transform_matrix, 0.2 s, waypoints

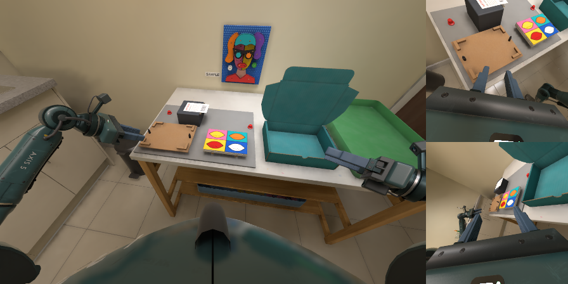R 358 -307 198, 69 70 -18, 39 -57 -72, 70. L 511 271 128, 46 -55 -70, -77 -64 0, 35. Base. Head 0 46. Camera 110 0 501, 70 0 -72, 0 -100 0
right matrix: 0.610 0.391 0.689 0.358 -0.427 -0.570 0.702 -0.307 0.667 -0.723 -0.181 0.198; gripper: 0.070
left matrix: 0.446 -0.767 0.461 0.511 -0.538 -0.641 -0.547 0.271 0.715 -0.004 -0.699 0.128; gripper: 0.035
base: 0.000 0.000 0.000
head: -0.001 0.799

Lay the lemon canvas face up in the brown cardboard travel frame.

right matrix: 0.675 0.226 0.703 0.372 -0.551 -0.480 0.683 -0.321 0.491 -0.848 -0.199 0.185
left matrix: 0.446 -0.767 0.462 0.512 -0.537 -0.642 -0.547 0.272 0.716 -0.004 -0.698 0.128
